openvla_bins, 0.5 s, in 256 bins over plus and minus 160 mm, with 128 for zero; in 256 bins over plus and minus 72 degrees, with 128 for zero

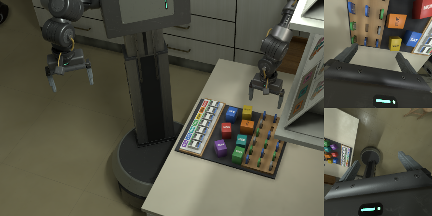R -291 -78 1622, 7 70 72, -97 20 -10, 110. L 424 -28 2050, 6 70 71, -89 -29 36, 110. Base. Camera 1606, -7 -70 -71

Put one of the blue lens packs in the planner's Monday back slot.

128 128 128 128 128 128 255 132 127 134 128 124 123 255 128 128 128
